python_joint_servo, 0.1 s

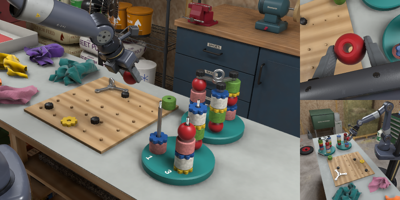R joints -7 15 99 18 31 -28, 539 96 233, 55 23 -80, 38 -92 0, 50. Torso joints 521. Base. Camera 49 -909 719, 43 78 -45, 88 -47 4
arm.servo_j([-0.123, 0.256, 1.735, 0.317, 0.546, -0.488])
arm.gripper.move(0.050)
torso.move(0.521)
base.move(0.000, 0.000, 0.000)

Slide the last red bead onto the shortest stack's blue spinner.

arm.servo_j([0.022, 0.266, 1.698, 0.424, 0.619, -0.691])
arm.gripper.move(0.040)
